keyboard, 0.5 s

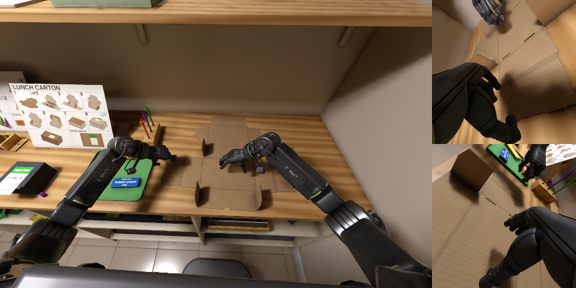R 72 572 343, 0 100 0, -97 0 23, 81, tips 13 -10 103, 18 89 104, 3 89 105, -10 89 103, -24 87 86. L -216 585 381, 2 99 16, -96 7 -28, 30, tips 13 -10 91, 13 -68 92, 5 -37 62, -8 -33 55, -18 -33 50. Base. Head 3 50. Camera 631, 0 77 64, 100 0 0

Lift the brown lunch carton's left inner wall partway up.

R> d1 f44 w1 k1 L> f42 s1
